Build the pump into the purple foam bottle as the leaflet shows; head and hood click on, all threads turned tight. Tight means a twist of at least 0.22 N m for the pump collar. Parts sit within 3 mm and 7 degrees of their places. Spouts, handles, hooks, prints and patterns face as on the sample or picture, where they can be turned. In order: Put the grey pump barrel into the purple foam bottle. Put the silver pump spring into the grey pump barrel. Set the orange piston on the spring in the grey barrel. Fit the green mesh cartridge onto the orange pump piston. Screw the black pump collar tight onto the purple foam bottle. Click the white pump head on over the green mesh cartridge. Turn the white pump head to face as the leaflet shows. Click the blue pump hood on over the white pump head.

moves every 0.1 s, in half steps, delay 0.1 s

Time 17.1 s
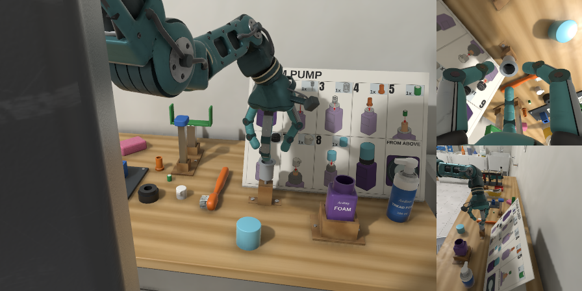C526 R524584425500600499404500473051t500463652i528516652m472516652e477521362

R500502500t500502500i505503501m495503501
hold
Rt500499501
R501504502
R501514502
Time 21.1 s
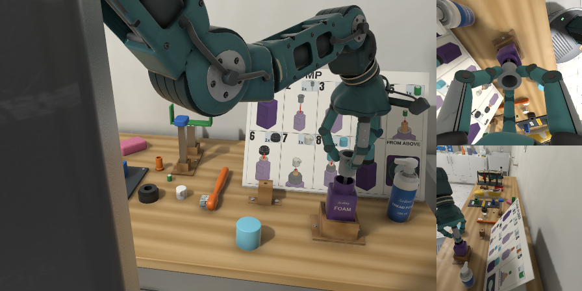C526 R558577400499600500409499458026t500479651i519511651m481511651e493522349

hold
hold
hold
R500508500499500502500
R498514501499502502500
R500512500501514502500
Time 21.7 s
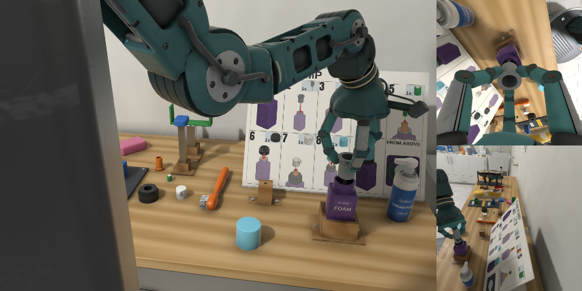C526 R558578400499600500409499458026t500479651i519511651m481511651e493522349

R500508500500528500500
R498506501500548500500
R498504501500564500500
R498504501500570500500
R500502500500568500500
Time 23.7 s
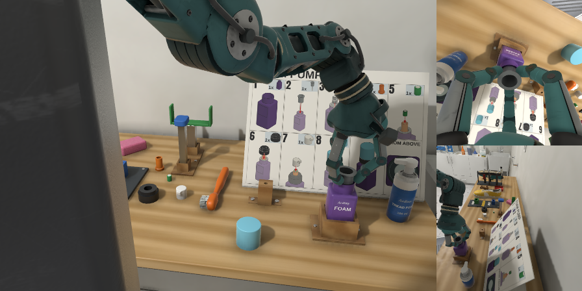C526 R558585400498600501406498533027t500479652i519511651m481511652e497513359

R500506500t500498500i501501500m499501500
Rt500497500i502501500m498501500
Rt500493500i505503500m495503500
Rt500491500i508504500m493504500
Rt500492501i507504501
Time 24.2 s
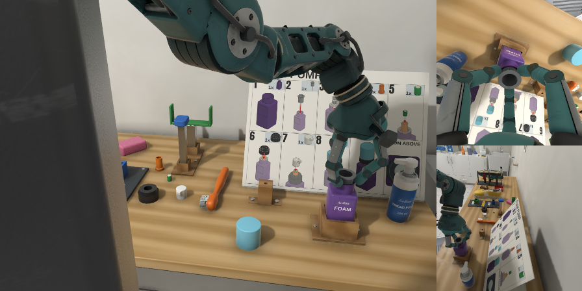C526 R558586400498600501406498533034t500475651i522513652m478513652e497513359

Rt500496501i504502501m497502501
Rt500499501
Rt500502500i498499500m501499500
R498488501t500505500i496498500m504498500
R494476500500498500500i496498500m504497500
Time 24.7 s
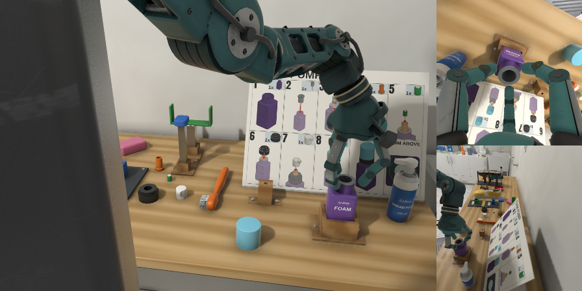C526 R558586400498600501406498533046t500469652i527516652m473515652e497513359

R475470499500490500500t500504500i496498500m504498500
R448470493500482500500i498499500m501499500
R421474490499472498500t500505498i493496497m507496497
R404478489499466498500t500501500i498499500m502499500
R395482489498462501500t500504499i494496498m506496498
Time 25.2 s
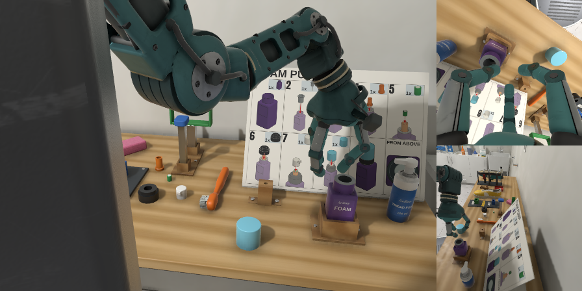C526 R545578398499600501402499518032t500475651i521512651m479512651e487523353

R395482489498462501500t500511496i486492494m514492494
R396482491500462500500t500501500i499499500m501499500
R396482491500462500500t500497502i505503503m495503503
R397478488500462500500i509505504m491505504
R399476488500462500500
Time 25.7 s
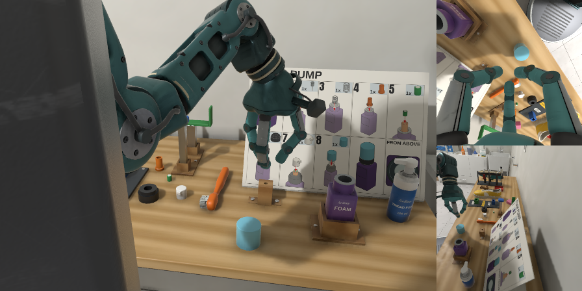C526 R518573396500600500402500483026t500477652i518510651m482510651e469534340

R409478492499466502500
R424486494499472502500
R449500497500482500500
R475512499500492500500
R492512500501496502500
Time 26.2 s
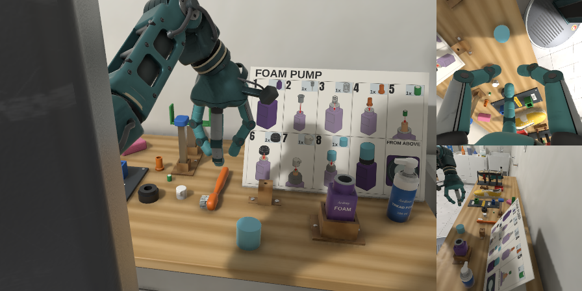C526 R498570393501600500409501459032t500476653i521512652m479512652e459538330

hold
hold
hold
B503500498
B511500490
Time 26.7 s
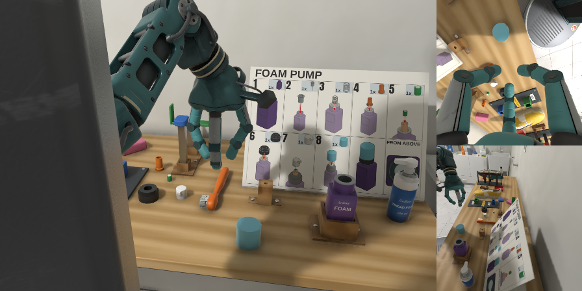C526 R497571394500600500409500458032t500476653i521512652m479512652e459538329

B522500479
B534499469
R500504508 B544498459
B553498452
R501502504498502501500 B560497447
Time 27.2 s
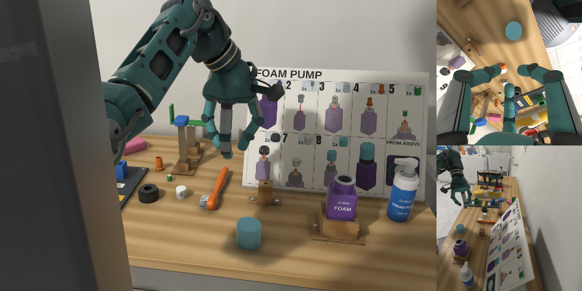C526 R504571404500600501405501468032t500476653i521512652m479512652e459538342

B564497443
B566496440
B566496441
B564496443
B560497448
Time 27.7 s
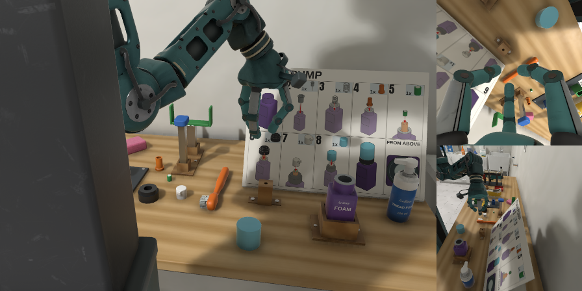C526 R521571426500600500401500490032t500476653i521512652m479512652e463538375

B554497453
B545498460
B535499469
R499498496 B524499479
B512499489
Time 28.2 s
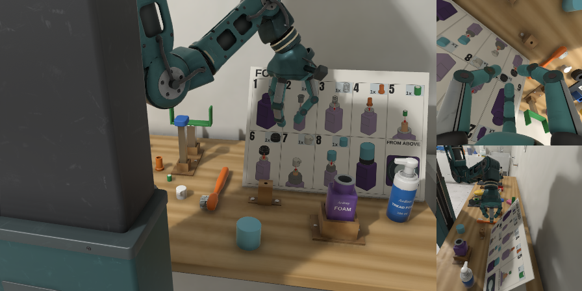C526 R536571440500600500400500505032t500476653i521512652m479512652e472538399

hold
hold
R497498497
hold
hold
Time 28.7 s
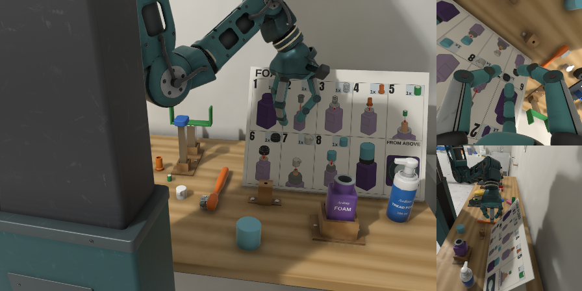C526 R537571440500600500400500506032t500476653i521512652m479512652e473538402

hold
R500500500
hold
hold
R497500500 B500500500
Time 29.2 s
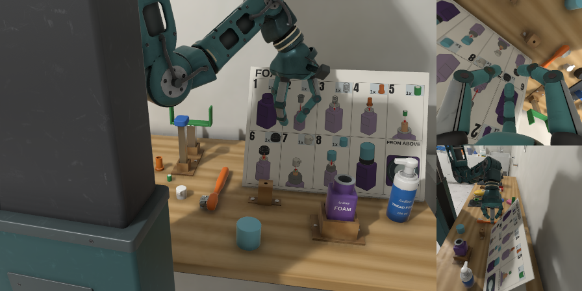C526 R537571440500600500400500506032t500476653i521512652m479512652e473538402

R488498508500496500500
R474494516497492500500
R448488527497484500500
R425482537497476500500
R412478544496472498500
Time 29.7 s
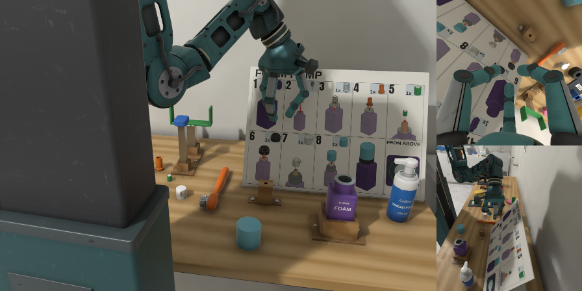C526 R529569445500600499400500497032t500476653i521512652m479512652e471538401

R406478549494470500500
R405480553494470500500
R409480555494470500500
R419484557494472500500
R431488561496472501500
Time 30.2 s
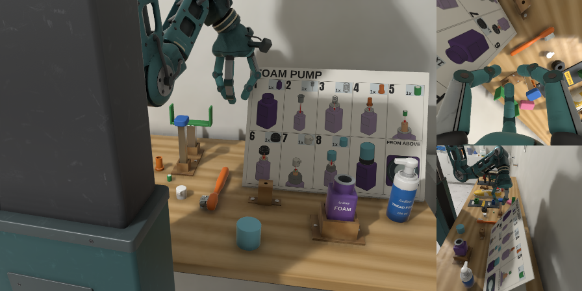C526 R505563458504600494405502470032t500476653i521512652m479512652e466539402

R454496571494474503500
R476502580494476503500
R501514586494476505500
R523524586493476507500
R538536579493476507500
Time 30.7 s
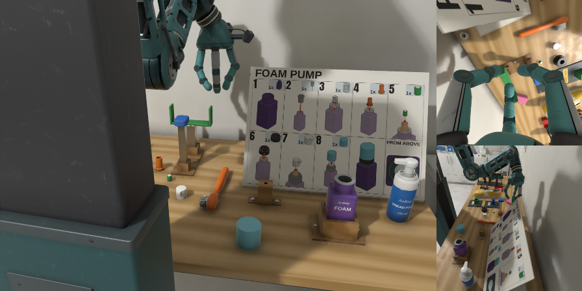C526 R497565478503599488414497449032t500476653i521512652m479512652e467536416

R544548571493476507500
R542562551493480507500
R537570531496486504500
R532574514503496503500
R530572502507506502500
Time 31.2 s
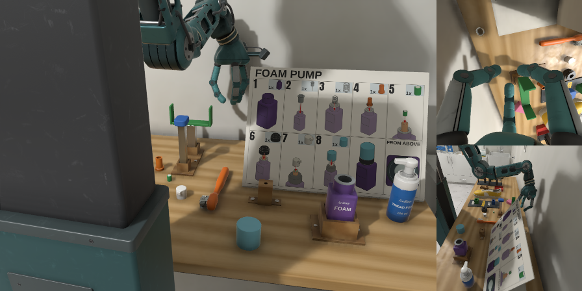C526 R507580492500598481425488435032t500476653i521512652m479512652e473530429

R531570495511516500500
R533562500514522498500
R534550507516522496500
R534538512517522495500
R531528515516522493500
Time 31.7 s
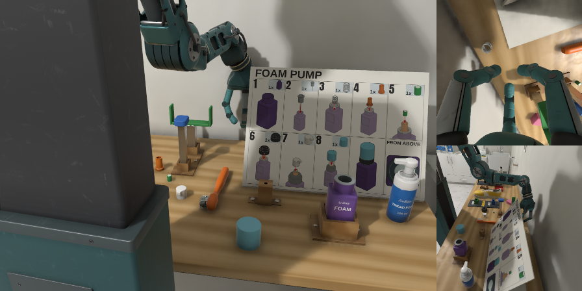C526 R516596494499600492415495447032t500476653i521512652m479512652e476530428

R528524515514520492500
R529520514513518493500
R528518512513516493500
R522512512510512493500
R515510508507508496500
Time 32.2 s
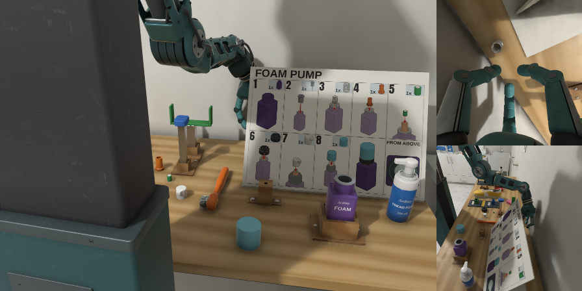C526 R524602498504600505408506462032t500476653i521512652m479512652e478529430

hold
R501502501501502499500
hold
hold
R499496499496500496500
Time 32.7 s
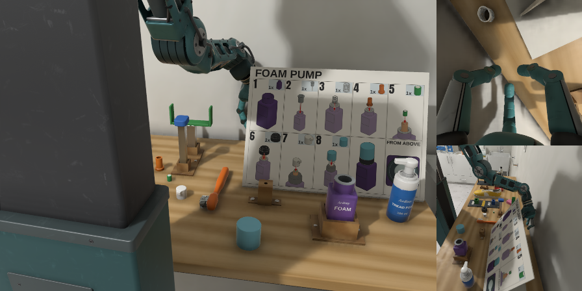C526 R525603499506600507407508465032t500476653i521512652m479512652e479528431

R497492497493498490500
R494488497492496486500
R492488494489496483500
R490488495487496480500
R492486497487496480500
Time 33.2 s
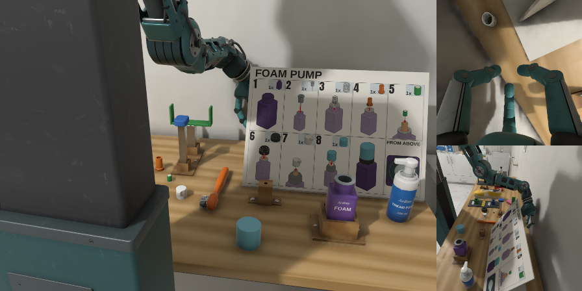C526 R524600498517599500409516462032t500476653i521512652m479512652e476529431

R492486497487496480500
R492488497488496481500
R493488496489494480500
R493486496489494480500
R492486494488496478500
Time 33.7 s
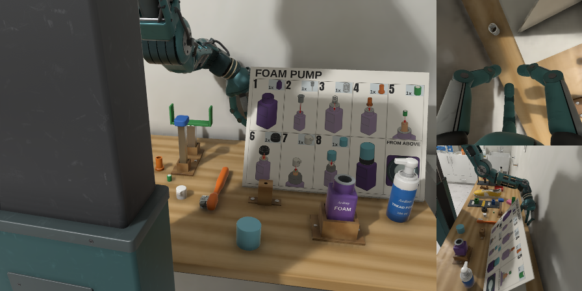C526 R523596496536593491415528456032t500476653i521512652m479512652e472528433

R490486495488496478500
R492488494489496480500
R493488496489496480500
R493488496491496478500
R492486497491494478500
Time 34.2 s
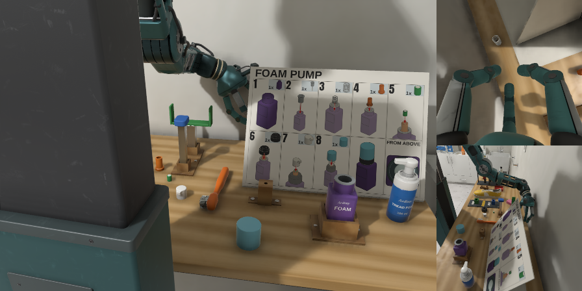C526 R521593495553583483423539449032t500476653i521512652m479512652e468528434

R490488495491494478500
R492488494489496477500
R493488496491496478500
R493488496491496478500
R495490494492496483500
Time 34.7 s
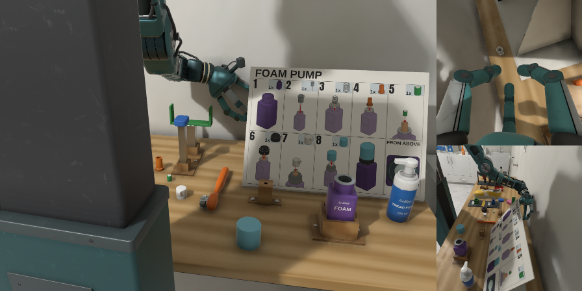C526 R519589493570569480435549442032t500476653i521512652m479512652e464527437

R496492496493498487500
hold
hold
R500500500500500500500
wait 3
Re500518489
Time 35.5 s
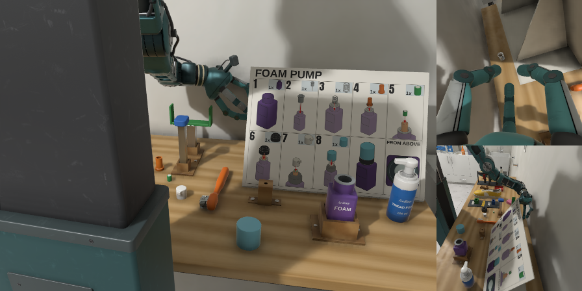C526 R519587493575562478440552439032t500476653i521512652m479512652e463526439

Re499534479
R501498499e499542476
Re499544479
Re499546479
Re499550482
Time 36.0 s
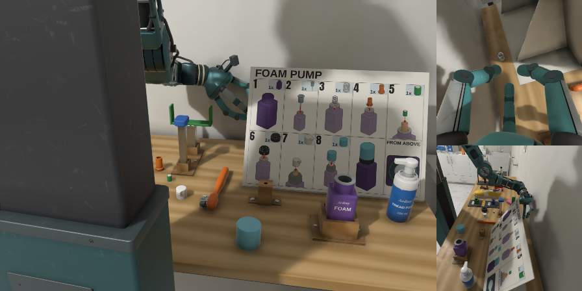C526 R519587493575562478440552439032t500476653i521512652m479512652e463534434

Re499550484
R500500500e499548487
Re500544489
Re500540492
R500500500e500536494
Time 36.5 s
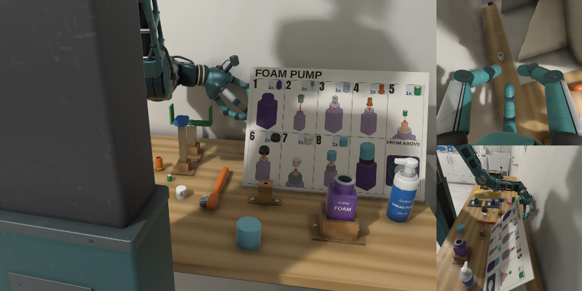C526 R519587493575562478440552439032t500476653i521512652m479512652e463546430

Re499530496
R500502500
Re499512499
hold
hold
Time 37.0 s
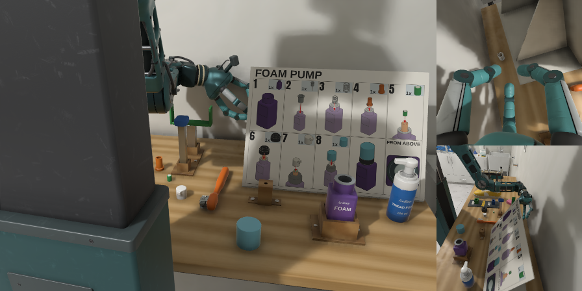C526 R519587493575562478440552439032t500476653i521512652m479512652e463553429

hold
hold
R504506502503502503500t500501500
R511514500503504506500t500505498i495497498m505497498
R520524501504506510500t500501500i499500500m501500500
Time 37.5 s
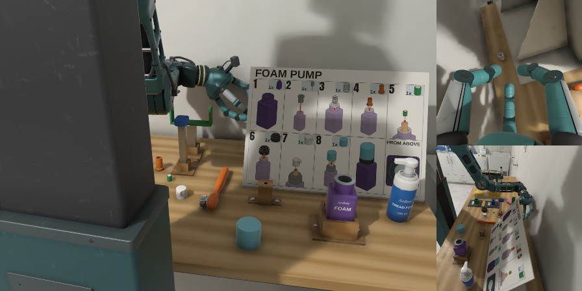C526 R519588493574563478439552440032t500476653i521512652m479512652e463553429

R525532501507506513500
R527538499509504516500
R526540498511504515500
R526536495511504515500
R527528497512504513500
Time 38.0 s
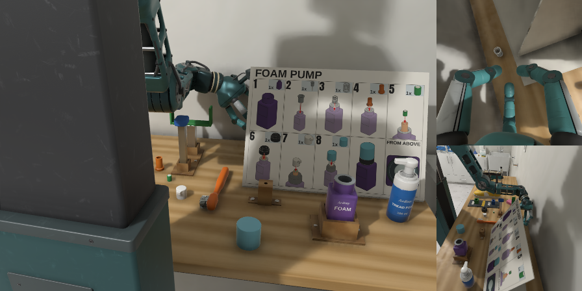C526 R526598493565573480430547447029t500477653i520512652m480511652e466553431

R528516498511504512500
R530506500511506512500
R532498502511506512500
R535494503512506510500
R535494503512506510500
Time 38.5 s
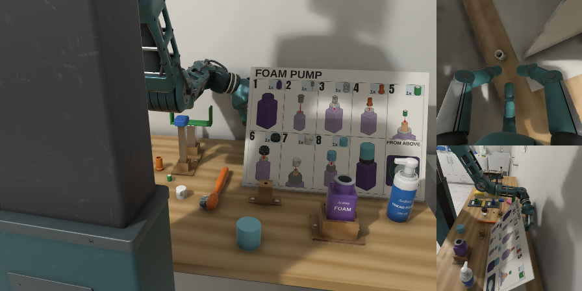C526 R534601493555582485422544455029t500477653i520512652m480511652e471552430

R535494503512506510500
R532498502510506510500
R530502502510506510500
R527506502508506509500
R523508501507506507500
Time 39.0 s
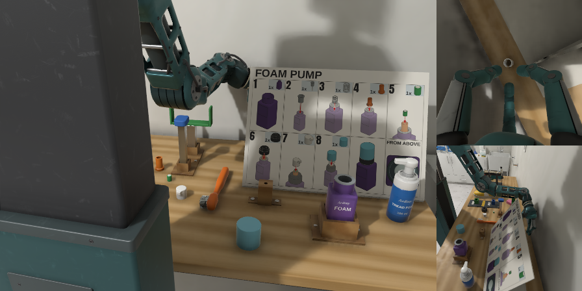C526 R542600494546588490416540464029t500477653i520512652m480511652e476551431

R520506501505506506500
R516506499505506506500
R513508499505506506500
R513508499503506506500
R511508500503506506500
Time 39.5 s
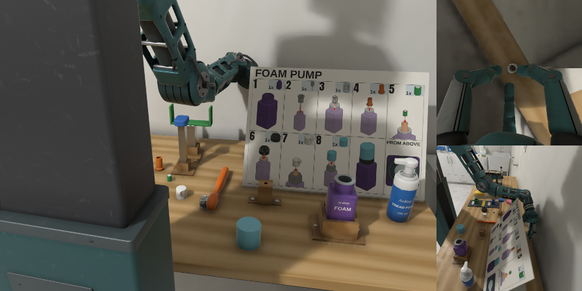C526 R547603494540591492412537471029t500477653i520512652m480511652e480549433

R508506500
R504504499501502501500
hold
hold
R500504500500502500500
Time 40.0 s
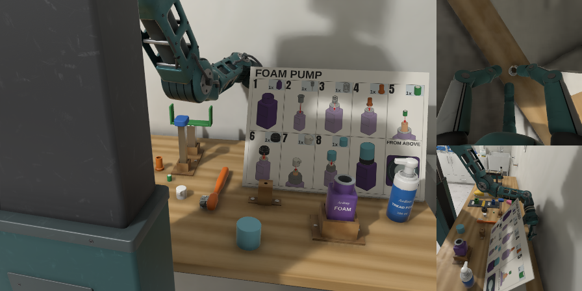C526 R548604494538592493410535474029t500477653i520512652m480511652e482548434

R501510499500504503500
R501516499498506504500
R501520499497506506500
R501518499497508506500
R501516499498508507500
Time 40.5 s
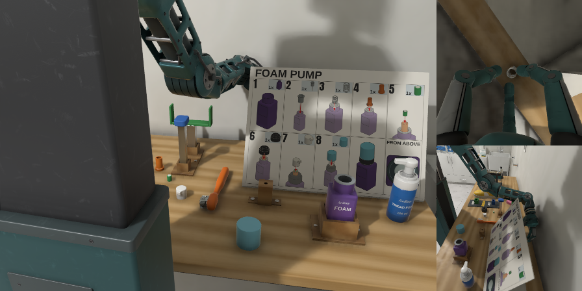C526 R548607493535593490408532478029t500477653i520512652m480511652e483546437

R501514499500506506500
R501514499498504504500
R500510500500504503500
R500508500500504503500t500503500i498499500m502499500
R500508500t500505500i496498500m504498500
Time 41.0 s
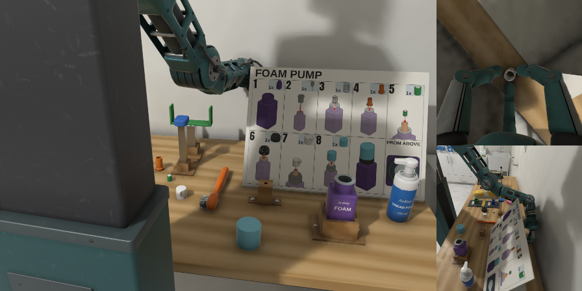C526 R548611493530595487406528482029t500477653i520512652m480511652e486543440

R501506501499502501500t500505500
Rt500505500i496498500m504498500
Ri496498500m504498500
Rt500502499i498499499m503499499
Rt500504498i495497498m505497498
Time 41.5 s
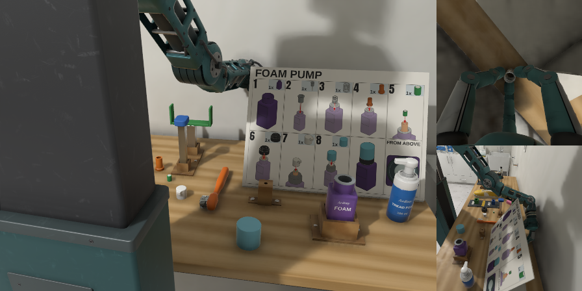C526 R548612493529595486405527483018t500483653i516509652m485509653e487541442

hold
Rt500505499i495497498m505497498
hold
hold
R500494500500498497500
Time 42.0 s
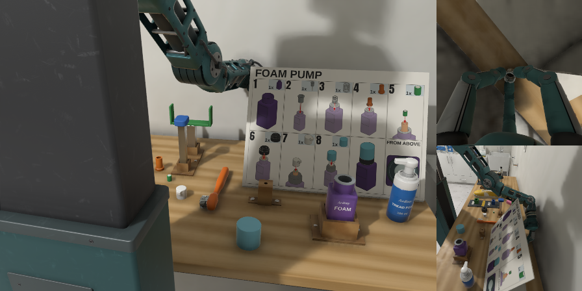C526 R548612493529595486405527483016t500485653i515509652m486508652e487541442

R497488500500494497500
R490484501499490499500
R484484501499490499500
R480484499497488500500
R479484501496488501500
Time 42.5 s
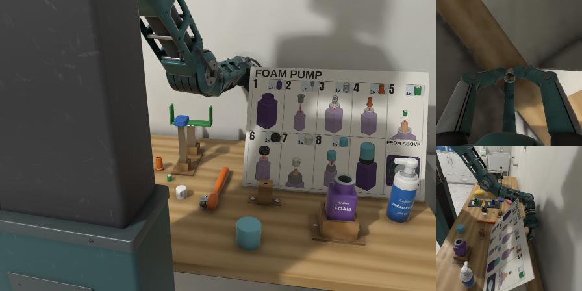C526 R546609493532594488407528477016t500485653i515509652m486508652e484545438

R477486499496488501500
R476486501496486501500
R475486499494486503500
R472484499494486503500
R469482499494484503500
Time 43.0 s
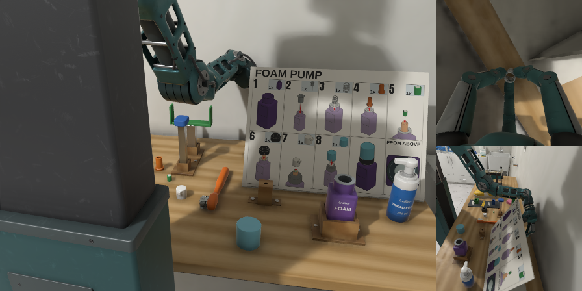C526 R540605493532594488410525464016t500485653i515509652m486508652e480549434

R468482498494482503500
R465482495494482503500
R462480494493480501500
R462478497491478503500
R459476497490478501500
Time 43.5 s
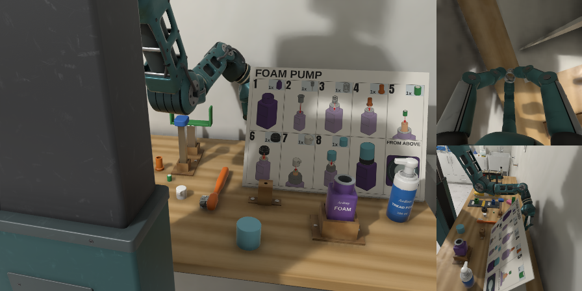C526 R530599492532594488418522447016t500485653i515509652m486508652e475553429

R458472499490478501500
R455468498489480500500
R455456501489482500500
R455446501489486497500
R458438496493494496500
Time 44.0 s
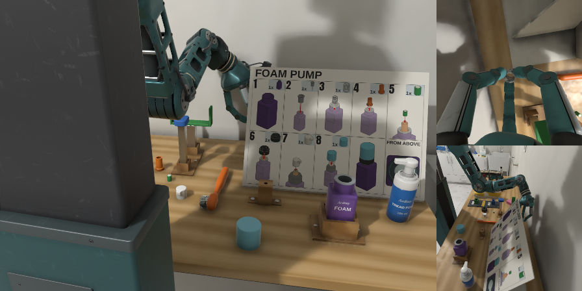C526 R519590492535592485429516431016t500485653i515509652m486508652e471554426

R461436485496504496500
R464440471499514496500
R465446456502518496500
R462456445503520494500
R463464434503522494500
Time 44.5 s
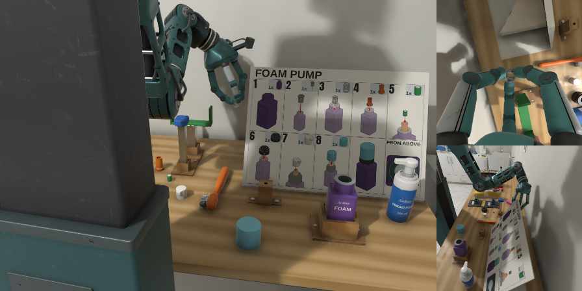C526 R509574485538591481425519437016t500485653i515509652m486508652e466555426

R469472425504522496500
R479482421506522497500
R497490421506522497500
R515496420504524499500
R535500418504526502500
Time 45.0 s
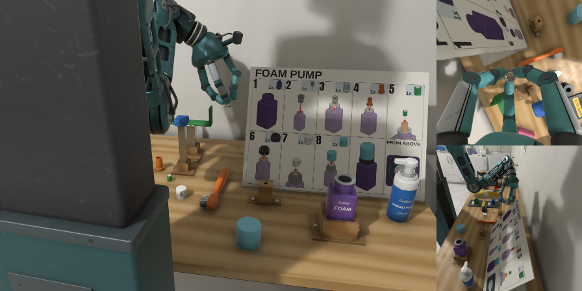C526 R503568464537590479415524454016t500485653i515509652m486508652e463558416

R550504415504528502500
R562508414504530502500
R569510416506530500500
R568510423506528500500t500504498i495498498m506498497
R565510429506526500500i495498498m506498497
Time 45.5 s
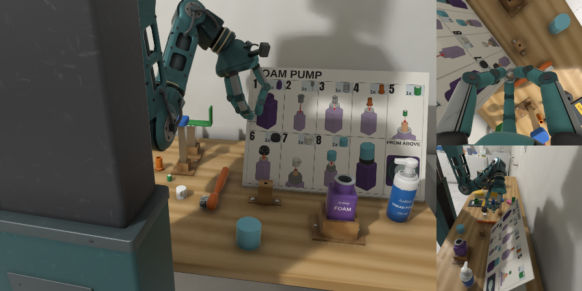C526 R518570442529592475405524479016t500485653i515509652m486508652e465561404

R567510429506526500500i495498498m506498498
R573512423506528500500i495498498m505498498
R575514422506528500500i495498498m505498498
R576514423506528500500i495498498m506498497
R578514422507530499500i495498498m506498497
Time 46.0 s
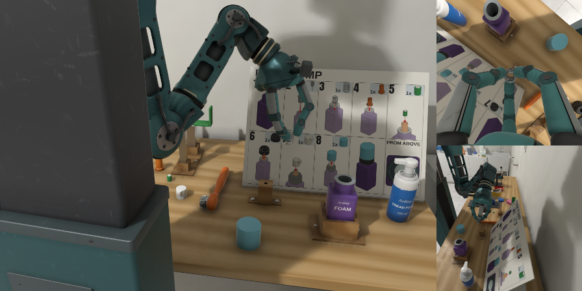C526 R536573422521594475403523505016t500485652i515509652m486508652e468561399

R579514423506530497500i495498498m506498497
R575518427506528497500i495498498m505499498
R569518436506524497500i495498498m505499498
R550516454503518497500i495498498m505499498
R531512471501510499500i495498498m506499498
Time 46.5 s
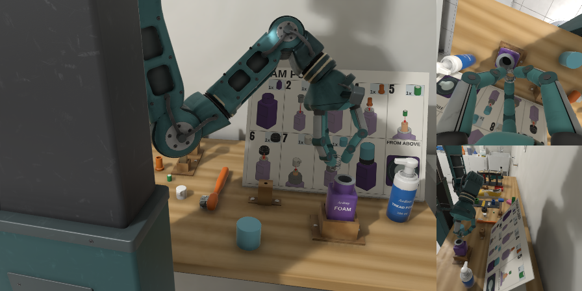C526 R555578402515596476408522531016t500485652i515509652m486508652e477560399

R515506489i495498498m506499498
Ri495498498m506499498
Ri495498498m506499497
R500500500i495498498m506499497
Rt500503498i495498498m506499497
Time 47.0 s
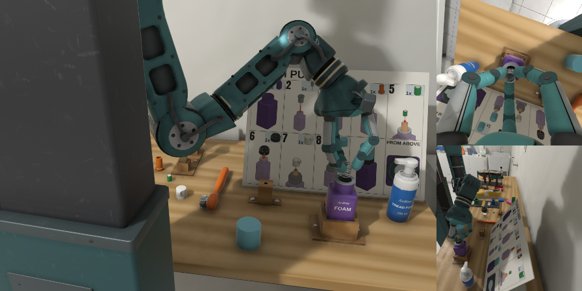C526 R558579400515596476409523533016t500485652i515509652m486508652e479560399

R500504500503502500500i495498498m506499498
R500506500506500500500i494498498m505499498
R500508500506500500500i495498498m505499498
R500508500504500502500i495498498m506499498
R500510500i495498498m506499498
